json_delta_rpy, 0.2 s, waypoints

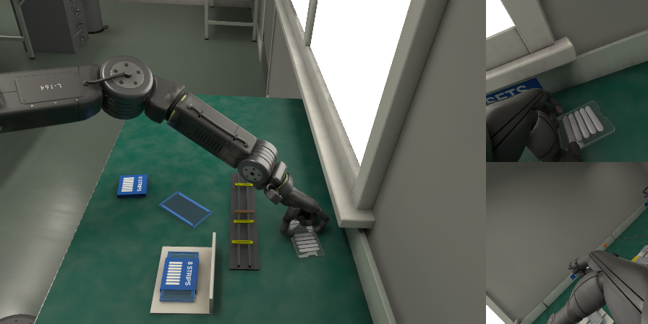R 486 -30 322, -15 98 -10, 98 16 8, 81, tips 13 -10 103, 18 89 104, 3 90 105, -11 90 102, -24 88 86. L 381 767 6, 31 -13 -94, -37 -93 0, 29, tips 13 -10 91, 13 -69 91, 5 -36 60, -8 -34 53, -18 -34 47. Base. Camera 740 303 630, -63 49 -61, 58 81 5

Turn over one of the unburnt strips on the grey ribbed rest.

{"right": {"rotation": {"roll": 0.1, "pitch": -0.1, "yaw": 0.0}}, "left": {"position": {"x": -0.2, "y": -0.2, "z": 2.3}, "grip": 0.38, "thumb": {"thumb_x": 0.1, "thumb_y": 0.1, "thumb_z": 0.0}, "index": {"index_x": 0.0, "index_y": 0.3, "index_z": 0.0}, "middle": {"middle_x": 0.0, "middle_y": -0.1, "middle_z": 1.3}, "ring": {"ring_x": 0.0, "ring_y": 0.0, "ring_z": 2.0}, "little": {"little_x": 0.1, "little_y": 0.0, "little_z": 0.2}}, "base": {"forward": -0.1, "left": 0.1, "turn_left": 0.0}}
